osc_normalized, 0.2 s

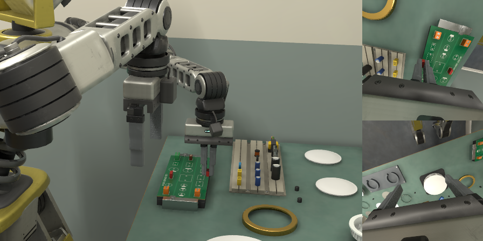R 313 -137 1070, 0 0 -100, 0 100 0, 110. L 361 250 859, 0 0 -100, -100 -8 0, 6. Base. Camera 527 -961 1411, -18 93 -33, 98 20 2

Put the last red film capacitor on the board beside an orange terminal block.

[0.000, 0.000, 0.000, 0.000, 0.000, 0.000, -1.00, -0.060, -0.164, -0.023, 0.000, 0.000, 0.000, 1.00, 0.000, 0.000, 0.000]
